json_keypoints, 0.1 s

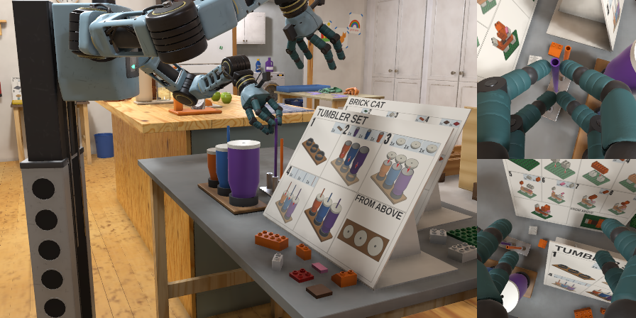R 585 -172 377, 49 35 -80, 58 -82 0, 84, tips 19 -50 131, 19 51 131, -19 50 131, -19 -50 131. L 492 -3 197, 41 -56 -72, -80 -59 0, 7, tips 19 10 131, 19 -13 131, -19 -7 132, -19 7 132. Base. Camera 323 -1316 386, 6 98 -21, 100 -6 -1
{"right": {"points": [526.0, -213.4, 473.2, 554.5, -129.1, 377.3, 614.6, -214.3, 377.0], "thumb": [19.1, -49.8, 130.7], "index": [18.6, 50.6, 131.2], "middle": [-18.6, 50.1, 131.2], "ring": [-18.6, -49.6, 131.1]}, "left": {"points": [443.0, 63.4, 283.3, 481.3, -11.5, 196.7, 503.3, 4.7, 196.6], "thumb": [18.5, 10.4, 131.3], "index": [18.6, -13.1, 131.1], "middle": [-18.6, -7.2, 131.8], "ring": [-18.6, 7.0, 131.7]}, "base": [0.0, 0.0, 0.000]}

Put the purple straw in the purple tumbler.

{"right": {"points": [526.1, -213.1, 473.2, 554.5, -128.7, 377.3, 614.9, -214.3, 377.0], "thumb": [19.0, -50.1, 130.7], "index": [18.6, 50.6, 131.1], "middle": [-18.6, 51.1, 131.0], "ring": [-18.6, -50.6, 131.0]}, "left": {"points": [443.1, 63.1, 304.6, 484.3, -9.8, 218.1, 500.6, 2.2, 218.1], "thumb": [18.5, 2.4, 128.3], "index": [18.6, -2.1, 127.1], "middle": [-18.6, 1.8, 126.8], "ring": [-18.6, -2.1, 126.7]}, "base": [-0.1, -0.1, 0.000]}
